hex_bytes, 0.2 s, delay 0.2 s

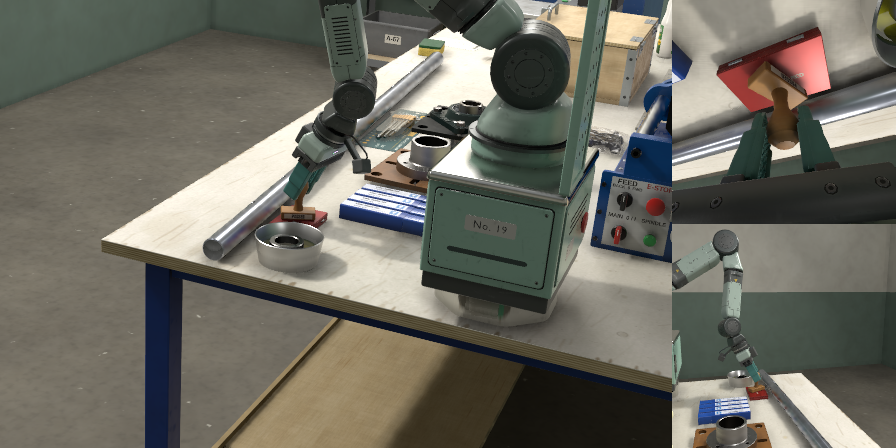R -18 707 1867, -38 89 25, -54 0 -84, 29. Camera 1543, 3 38 92, 100 -7 0

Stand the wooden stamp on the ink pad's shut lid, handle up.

80080080080080080051D
